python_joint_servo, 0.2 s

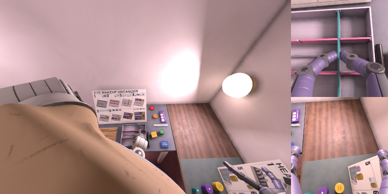R joints 5 55 -25 129 -38 -35 157, 388 -222 300, 63 44 -64, 57 -82 0, 126, tips 0 -74 146, 0 74 147. L joints -12 0 -37 75 63 -42 118, 253 286 25, 36 44 -82, 72 -70 -6, 0, tips 0 7 145, 0 -8 146. Torso joints 705. Base. Head 42 48. Camera 70 51 793, 49 45 -74, 67 -74 0
right.servo_j([0.084, 0.959, -0.438, 2.251, -0.655, -0.610, 2.737])
right.gripper.move(0.126)
right.move_thumb(0.000, -0.074, 0.146)
right.move_index(0.000, 0.074, 0.147)
left.servo_j([-0.210, -0.002, -0.641, 1.303, 1.094, -0.726, 2.055])
left.gripper.move(0.000)
left.move_thumb(0.000, 0.007, 0.145)
left.move_index(0.000, -0.008, 0.146)
torso.move(0.705)
base.move(0.000, 0.000, 0.000)
head.move(0.739, 0.838)

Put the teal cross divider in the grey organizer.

left.servo_j([-0.210, -0.002, -0.640, 1.301, 1.090, -0.726, 2.057])
left.gripper.move(0.004)
left.move_thumb(0.000, 0.011, 0.145)
left.move_index(0.000, -0.012, 0.146)
